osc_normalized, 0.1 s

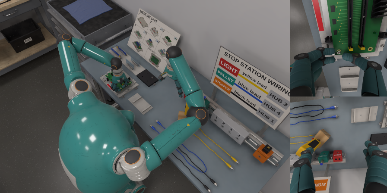R 439 18 260, 0 0 -100, 0 100 0, 126, tips 0 -75 146, 12 74 147, -12 74 147. L 298 343 37, 0 0 -100, 100 -10 0, 15, tips 0 17 130, 12 -16 131, -12 -15 131. Base. Camera -109 -533 1206, 34 50 -80, 79 -61 -4

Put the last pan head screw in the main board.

[0.000, 0.000, 0.000, 0.000, 0.000, 0.000, -1.00, 0.000, 0.000, 0.000, 0.000, 0.000, 0.000, 0.000, 0.000, 0.000, 0.000, 0.000, 0.047, 0.000, 0.000, 0.000, 0.75, 0.000, 0.000, 0.000, 0.000, 0.000, 0.000, 0.000, 0.000, 0.000, 0.000, 0.000, 0.000]
